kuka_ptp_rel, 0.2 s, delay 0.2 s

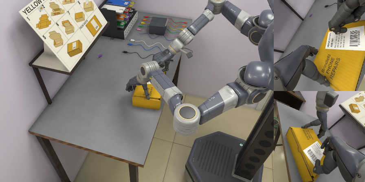R joints 22 98 -101 94 67 -35 38, 518 70 109, 16 14 -98, 62 76 21, 25, tips 16 19 106, 16 75 107, 6 44 75, -10 41 66, -22 39 59. L joints 49 87 -90 86 79 -63 16, 560 210 71, -14 6 -99, -91 38 15, 96, tips 15 13 123, 21 -100 125, 4 -106 125, -12 -107 122, -28 -103 103. Torso joints 538. Base. Camera 184 1000 1005, 31 -62 -73, -90 -43 -2

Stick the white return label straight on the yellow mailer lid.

R: PTP_REL {A1 0.14, A2 -5.42, A3 5.88, A4 -5.84, A5 13.02, A6 -7.98, A7 -24.91}
R: GRIP(25.6)
L: GRIP(86.4)
